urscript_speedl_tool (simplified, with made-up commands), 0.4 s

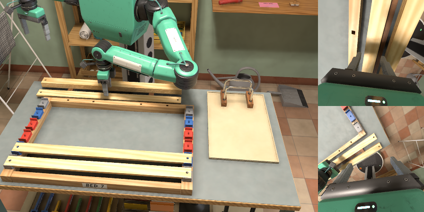R -528 691 1277, 0 100 0, -89 0 46, 110. L -245 946 1220, 0 100 0, 9 0 100, 56. Base. Camera 1012, 0 65 76, 100 0 0

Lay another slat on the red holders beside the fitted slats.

right: speedl(in_tool([0.000, 0.000, 0.000, 0.00, 0.00, 0.00]), a=5)
right: rq_move(0)
left: speedl(in_tool([0.001, 0.000, 0.077, 0.00, 0.00, 0.00]), a=5)
left: rq_move(125)
set_base([0.000, 0.000, 0.000])
